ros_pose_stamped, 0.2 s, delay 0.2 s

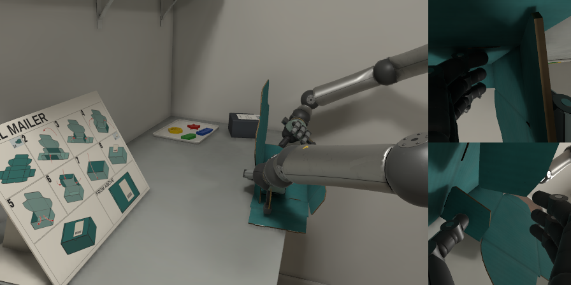R 535 -270 928, 10 98 -16, -60 19 77, 77, tips 0 -48 145, 23 46 147, 0 46 146, -23 46 146. L 583 -47 886, 24 -83 -51, 97 19 16, 35, tips 0 29 145, 23 -22 143, 0 -24 146, -23 -24 146. Base. Camera 494 920 1325, 23 -92 -33, -96 -26 7
right_pose: {position: {x: 0.5355, y: -0.2704, z: 0.9280}, orientation: {x: -0.214, y: 0.732, z: 0.599, w: 0.243}}
right_gripper: {position: 0.0768}
right_thumb: {thumb_x: 0.0000, thumb_y: -0.0482, thumb_z: 0.1449}
right_index: {index_x: 0.0230, index_y: 0.0463, index_z: 0.1468}
right_middle: {middle_x: 0.0000, middle_y: 0.0463, middle_z: 0.1463}
right_ring: {ring_x: -0.0230, ring_y: 0.0462, ring_z: 0.1464}
left_pose: {position: {x: 0.5827, y: -0.0466, z: 0.8861}, orientation: {x: 0.582, y: 0.644, z: -0.261, w: 0.423}}
left_gripper: {position: 0.0354}
left_thumb: {thumb_x: 0.0000, thumb_y: 0.0291, thumb_z: 0.1446}
left_index: {index_x: 0.0230, index_y: -0.0219, index_z: 0.1426}
left_middle: {middle_x: 0.0000, middle_y: -0.0239, middle_z: 0.1462}
left_ring: {ring_x: -0.0230, ring_y: -0.0240, ring_z: 0.1461}
base: {forward: 0.0000, left: 0.0000, turn_left: 0.000}

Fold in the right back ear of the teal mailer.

right_pose: {position: {x: 0.5141, y: -0.2770, z: 0.9443}, orientation: {x: -0.118, y: 0.773, z: 0.611, w: 0.127}}
right_gripper: {position: 0.0765}
right_thumb: {thumb_x: 0.0000, thumb_y: -0.0475, thumb_z: 0.1451}
right_index: {index_x: 0.0230, index_y: 0.0460, index_z: 0.1468}
right_middle: {middle_x: 0.0000, middle_y: 0.0463, middle_z: 0.1462}
right_ring: {ring_x: -0.0230, ring_y: 0.0461, ring_z: 0.1465}
left_pose: {position: {x: 0.5834, y: -0.0426, z: 0.8634}, orientation: {x: 0.584, y: 0.647, z: -0.251, w: 0.422}}
left_gripper: {position: 0.0331}
left_thumb: {thumb_x: 0.0000, thumb_y: 0.0263, thumb_z: 0.1438}
left_index: {index_x: 0.0230, index_y: -0.0247, index_z: 0.1461}
left_middle: {middle_x: 0.0000, middle_y: -0.0238, middle_z: 0.1462}
left_ring: {ring_x: -0.0230, ring_y: -0.0243, ring_z: 0.1460}
base: {forward: 0.0000, left: 0.0001, turn_left: 0.000}
